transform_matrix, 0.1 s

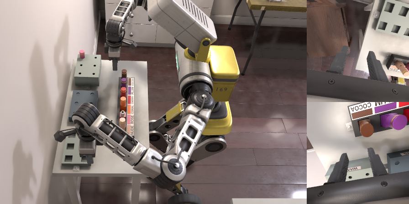R 366 -149 121, 0 0 -100, 0 100 0, 40. L 421 378 207, 0 0 -100, 0 -100 0, 40. Base. Camera 301 938 1153, -8 -64 -76, -100 3 8
right matrix: -1.000 -0.003 -0.005 0.366 -0.003 1.000 0.001 -0.149 0.005 0.001 -1.000 0.121; gripper: 0.040
left matrix: 1.000 0.005 0.001 0.421 0.005 -1.000 -0.002 0.378 0.001 0.002 -1.000 0.207; gripper: 0.040
base: 0.000 0.000 0.000

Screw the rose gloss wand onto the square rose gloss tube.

right matrix: -0.886 -0.464 0.000 0.386 -0.464 0.886 0.001 -0.162 -0.001 0.001 -1.000 0.125
left matrix: 1.000 0.005 0.000 0.421 0.005 -1.000 -0.003 0.378 0.000 0.003 -1.000 0.207
